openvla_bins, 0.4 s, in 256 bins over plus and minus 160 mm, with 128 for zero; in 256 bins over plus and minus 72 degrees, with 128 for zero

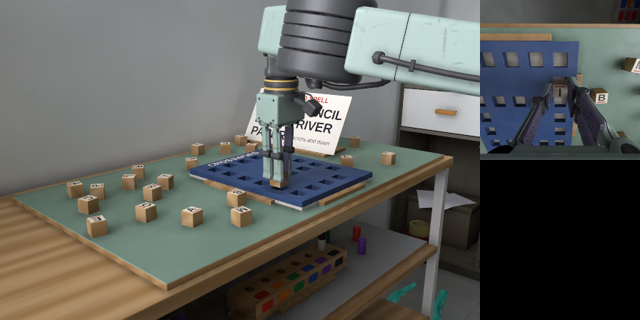R 77 17 937, 1 96 27, -69 20 -69, 25. Base. Camera 335, -1 -96 -27

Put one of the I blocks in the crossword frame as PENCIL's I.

129 131 127 128 128 128 34 128 128 128
